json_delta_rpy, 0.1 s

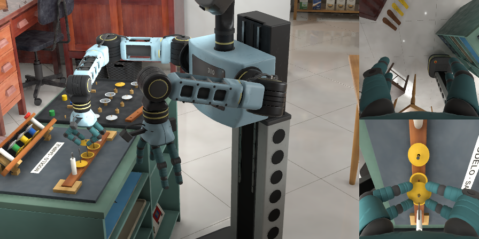R 497 -178 73, 0 0 -100, 74 -67 0, 19, tips 19 -18 109, 19 18 109, -19 18 109, -19 -18 109. L 519 403 276, 0 0 -100, 0 -100 0, 112, tips 19 66 131, 19 -66 131, -19 -66 131, -19 66 131. Base. Camera 1031 1414 947, -45 -78 -43, -86 50 -2

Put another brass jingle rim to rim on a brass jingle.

{"right": {"position": {"x": -0.5, "y": 0.4, "z": -8.3}, "grip": 0.04}}
